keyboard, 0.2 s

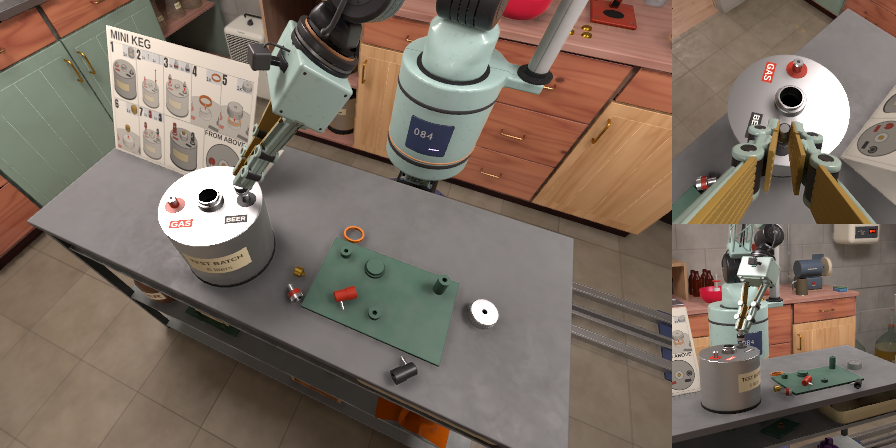R -151 428 407, -56 82 -12, -20 0 98, 13. Camera 671, 1 82 57, 100 -1 0

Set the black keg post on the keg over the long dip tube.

> f4 x5
